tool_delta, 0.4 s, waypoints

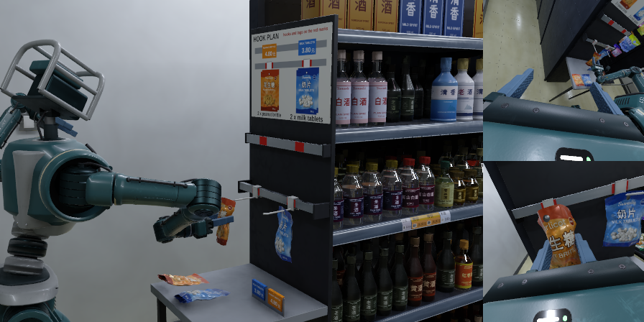R -50 421 1611, 89 -8 44, 45 0 -90, 43. L -635 164 1911, 87 49 2, 18 -29 -94, 110. Base. Camera 649, 0 15 99, 100 0 0

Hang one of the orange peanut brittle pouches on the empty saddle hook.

R493495526500500500499 L500500500 B500500500
